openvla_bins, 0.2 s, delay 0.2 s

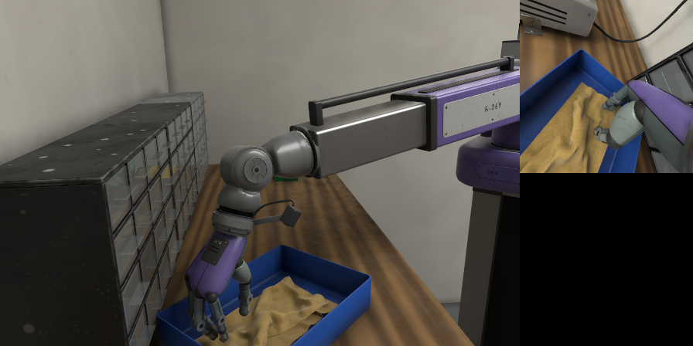R -42 221 610, 20 88 43, -65 45 -62, 39, tips 15 23 122, 21 74 124, 5 80 123, -12 72 119, -28 75 108. Camera 423, -3 -96 -28

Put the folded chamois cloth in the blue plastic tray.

133 120 129 125 100 124 120 128 128 128 128 127 127 128 127 128 128 128 128 128 128 128
